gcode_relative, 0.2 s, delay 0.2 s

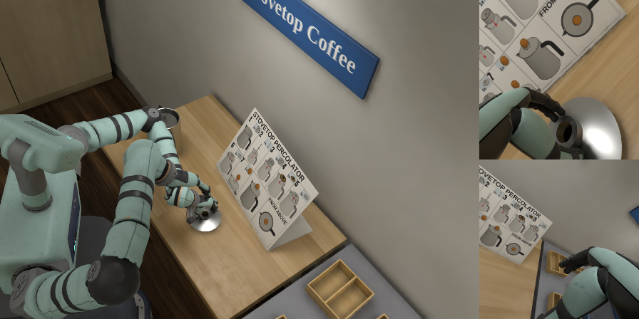R 405 -11 436, 0 0 -100, 100 0 0, 81, tips 13 -10 103, 18 89 104, 3 90 105. L 475 185 30, 0 0 -100, -89 -46 0, 49, tips 13 -9 104, 20 -70 106, 5 -70 105. Base. Camera 389 -668 1390, 14 62 -77, 99 -13 7

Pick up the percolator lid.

T2 G91 G1 X0.0 Y0.0 Z0.0 A0.0 B0.0 C0.0 S38.0
T2 M100 (thumb) 0.0 -2.0 0.0
T2 M100 (index) 0.0 2.0 0.0
T2 M100 (middle) 0.0 2.0 0.0
